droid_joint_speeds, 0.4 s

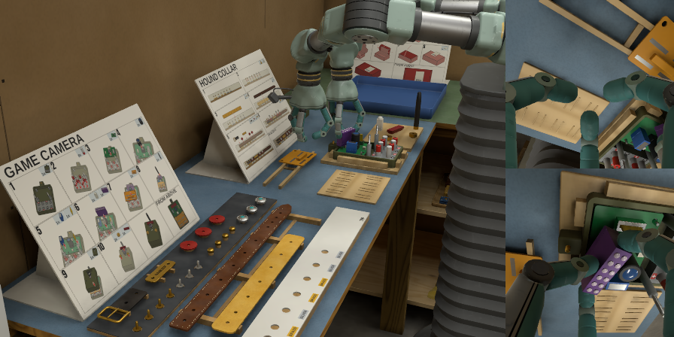R joints 90 12 -108 80 -106 85 63, 520 -15 77, -8 6 -100, -92 37 9, 36, tips 0 1 142, 36 16 146, -35 16 146. L joints 103 28 -123 86 -97 76 -1, 560 185 112, 0 0 -100, 86 -51 0, 27, tips 0 22 133, 18 -10 132, -18 -11 133. Torso joints 428. Base. Camera 70 1642 663, 37 -85 -38, -92 -40 0

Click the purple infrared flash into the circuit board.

[0.00, 0.00, 0.00, 0.00, 0.00, 0.00, 0.00, 0.86, 0.000, 0.004, -0.001, -0.010, -0.005, -0.006, 0.010, -0.005, -0.007, 0.00, 0.00, 0.00, 0.00, 0.00, 0.00, 0.00, 0.81, 0.000, 0.000, 0.000, 0.000, 0.000, 0.000, 0.000, 0.000, 0.000, 0.000, 0.000, 0.000, 0.000]
